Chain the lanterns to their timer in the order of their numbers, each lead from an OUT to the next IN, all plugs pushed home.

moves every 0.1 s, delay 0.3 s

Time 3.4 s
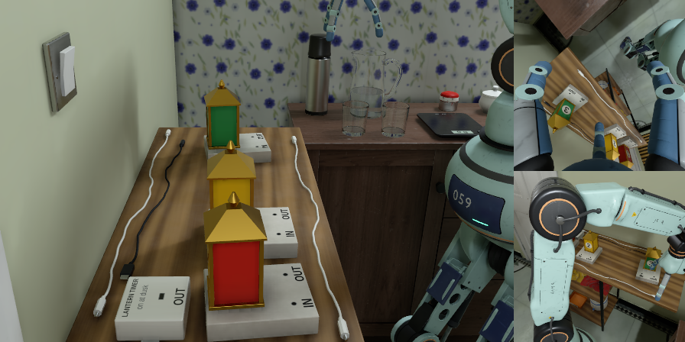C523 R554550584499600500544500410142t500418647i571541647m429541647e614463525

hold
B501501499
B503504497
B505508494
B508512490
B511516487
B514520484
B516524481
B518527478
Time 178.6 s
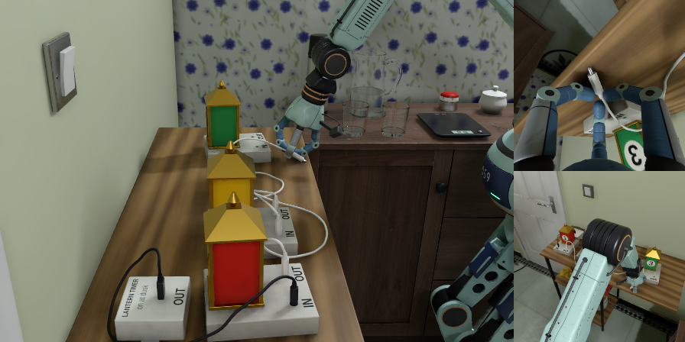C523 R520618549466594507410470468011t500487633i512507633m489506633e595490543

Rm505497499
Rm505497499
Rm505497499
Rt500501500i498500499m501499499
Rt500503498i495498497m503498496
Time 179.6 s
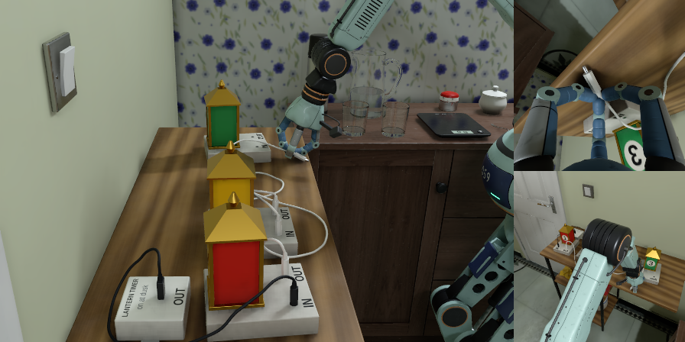C523 R520618549466594507410470468003t500488631i512505632m496501632e595490543

Ri496499498
hold
R500496500
R500491500500500499500
R500486499503504498500
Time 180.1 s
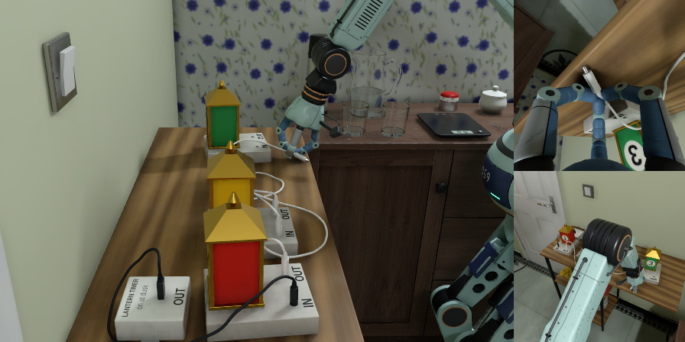C523 R520618549466594507410470468004t500488632i512505633m496501632e595490543

R499484500507508497500
R496482501509510499500
R494481502510510502500
R492480503511510507500
R490481503511510511500
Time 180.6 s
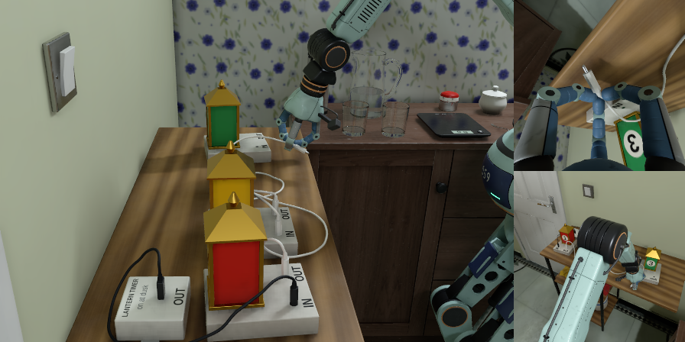C523 R520611549470594516407474474004t500488632i512505632m496501632e597488541

R488483503509508515500
R487487503507505517500
R486490504505502518500
R484493504503501519500
R482497504502500519500
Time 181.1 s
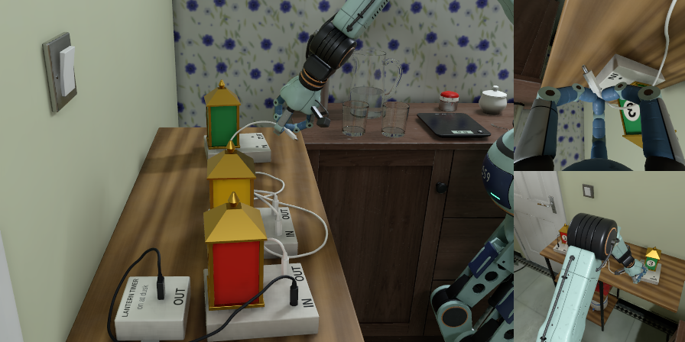C523 R515601552458582537409461484004t500488632i512505632m496501632e599486535

R480501504501498518500t500502499m504499498
R479502504500498516500t500501499m503499498
R481503503499498514500i495499498m504499498
R483503503498497512500t500501500i496499498m503499498
R486503502498497510500m504499498
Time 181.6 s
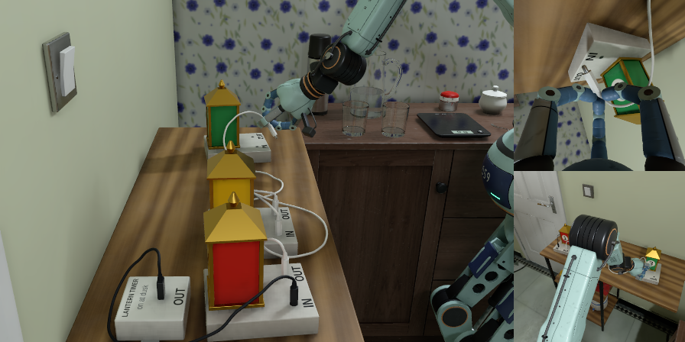C523 R505599554433562541427434482003t500488632i512505632m496501632e597488535

R492502502499498506500m503499498
R497501501
hold
hold
hold
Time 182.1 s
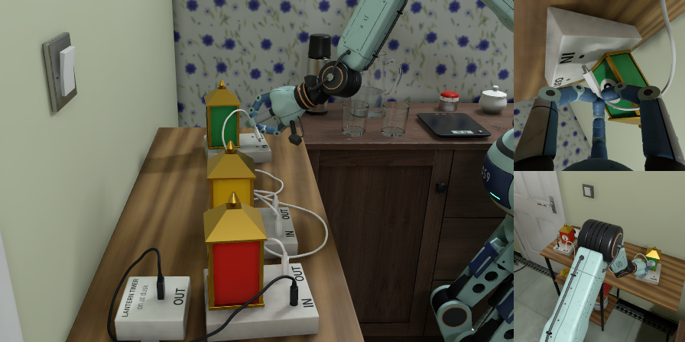C523 R497600556422551537440423481003t500488632i512505632m496501632e592494536

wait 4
R498502500
R496505500501500501500
R496507501
R497507501501499501500
R498505502
R499504502
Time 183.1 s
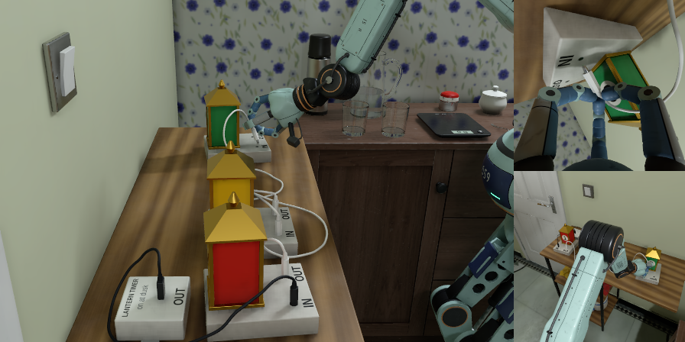C523 R496601556422550537440422480003t500488632i512505632m496501632e591495536

R499504500
R500504499500500499500
R501502499498501495500
R502501499497501491500
R502500498496501490500
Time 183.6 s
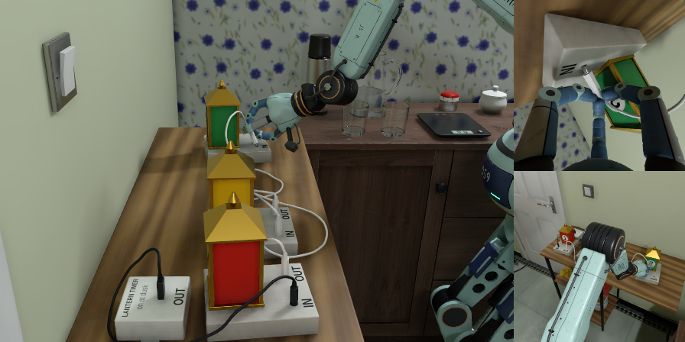C523 R495604556421549537441422479003t500488632i512505633m496501633e589498537

R502501498495501489500
R502501498495501489500m504498498
R502501498496501489500
R502501497496502489500
R502502497496501489500
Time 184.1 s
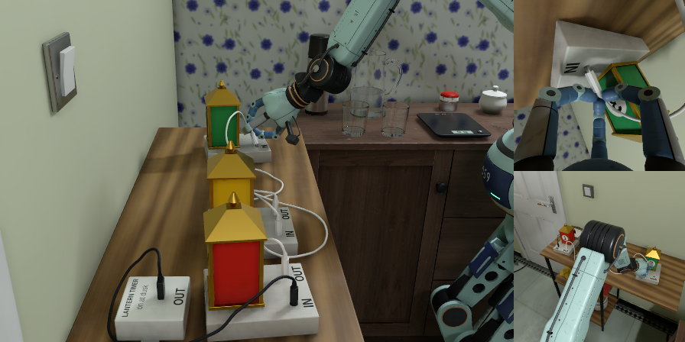C523 R496604556431564535429432485003t500488632i512506633m496502633e591495537

R501502498497500493500
hold
hold
hold
hold
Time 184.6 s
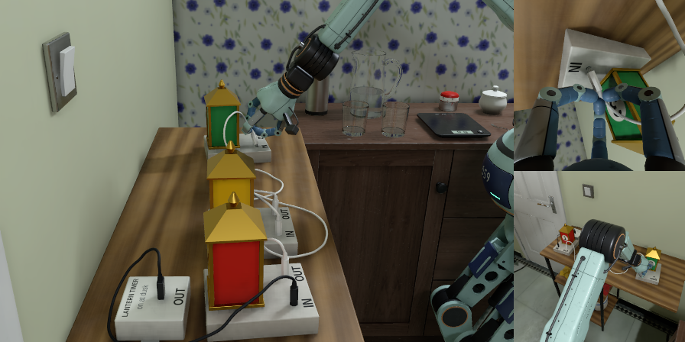C523 R497604554443576531419443490003t500489632i511507633m497502633e592493538

R502503500498501494500t500502499i494496497m506496496
R502503499496502489500t500504498i492495495m508495494
R502503498496502488500
R502504498496502487500
R503504498495501487500t500503498
R503505497494501487500
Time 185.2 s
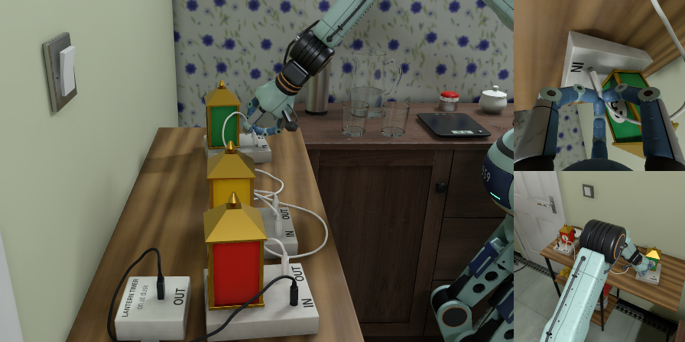C523 R498604554449581529414449493002t500489631i511507632m497502632e592494539

R503506498495502486500
R503506498495502487500
R503508498496501489500
R503509498497501492500
R503512498
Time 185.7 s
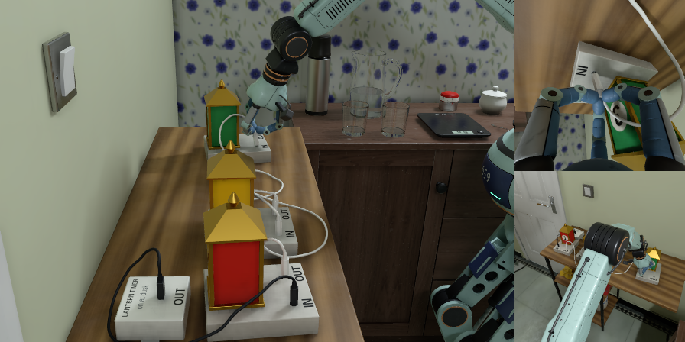C523 R499605553470593522405469499000t500491631i511506631m498501631e589498540

R503515499
R502513500
R502512500500500498500
hold
hold
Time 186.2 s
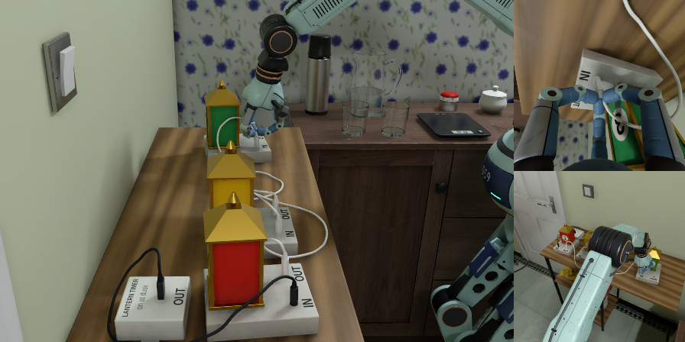C523 R500606552479596517402479501000t500491630i511507630m498501630e586501541

R501505499
R501499499t500498501i496497499m500499499
R501499499t500492502i504502501m490506501
R502498499t500488502i508505502m483510502
R505489498t500488502i509506502m483511501
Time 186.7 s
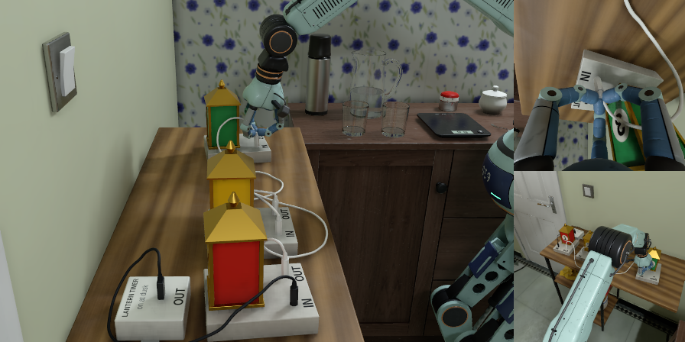C523 R500606552480597517402480501000t500490630i511507630m498501631e586501541

R509477497t500493501m489507501
R516471497t500498500i503502500m495503500
R520470497
R522472497
R524474498
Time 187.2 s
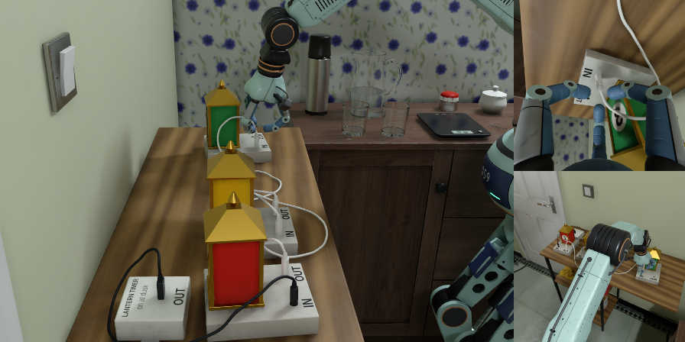C523 R502601551481597517402480501029t500477633i519511633m481511632e589497540

R527476499
R528477499
R528478499
R525482500
R516489500
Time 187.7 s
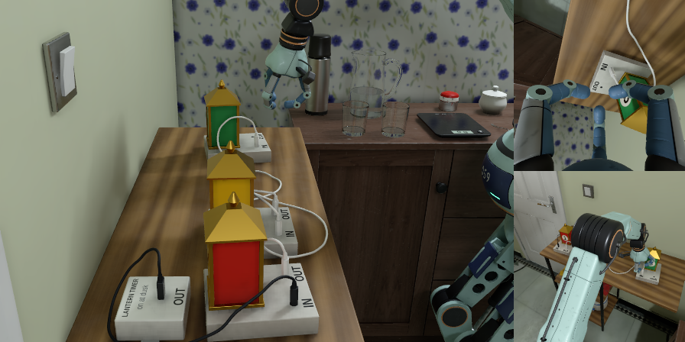C523 R514586549481597517402480501031t500477633i520512632m480512632e602483540

hold
hold
hold
hold
hold
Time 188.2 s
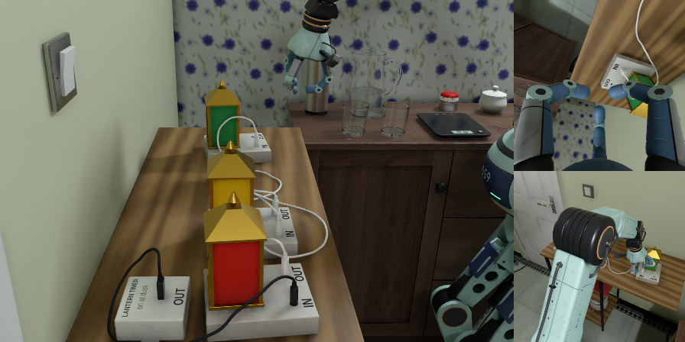C523 R525578549481597517402480501031t500477633i520512632m480512632e612475540

R509496499t500490501i510506504m490506504
R518491498t500486508i519510513m481511513
R523488498t500467514i528516513m472516513
R524488498t500467511i533519509m467519509
R525488498t500462506i530517504m470517504
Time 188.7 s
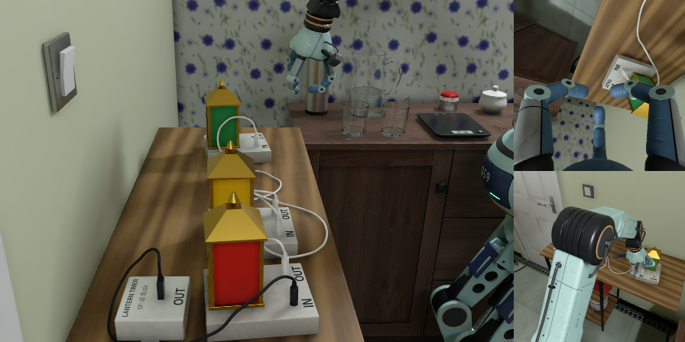C523 R527577549481597517402481501041t500472633i525515635m475515635e613474540

R525488498t500473501i523513500m477513500
R523488498t500483500
R520490498t500493499
R512495499
hold
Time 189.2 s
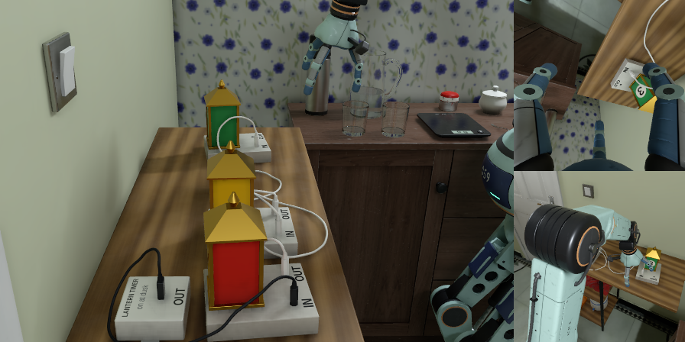C523 R540571548481597517402480501142t500422648i569539647m431540647e626467540

hold
R499500500
hold
hold
hold
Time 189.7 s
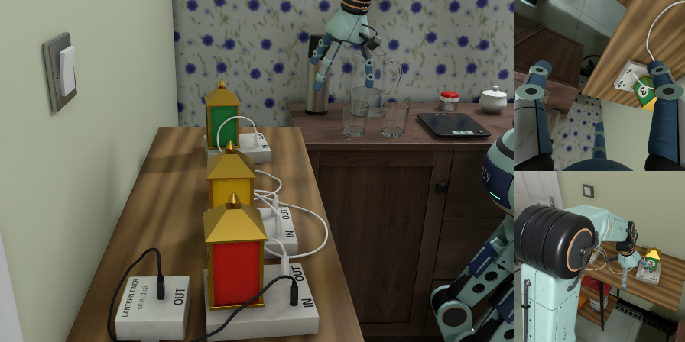C523 R545569547481597517402481501142t500418647i571541647m429541647e632465540

R500500500
hold
hold
hold
hold
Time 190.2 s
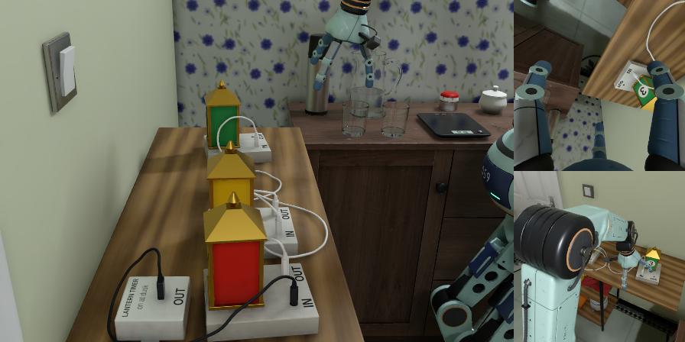C523 R545569547481597517402481501142t500418647i571541647m429541647e632465540

hold
hold
hold
hold
hold
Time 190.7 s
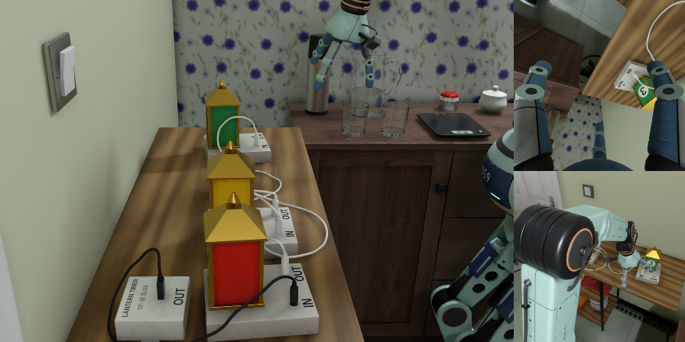C523 R545568547481597517402481501142t500418647i571541647m429541647e632465540

done
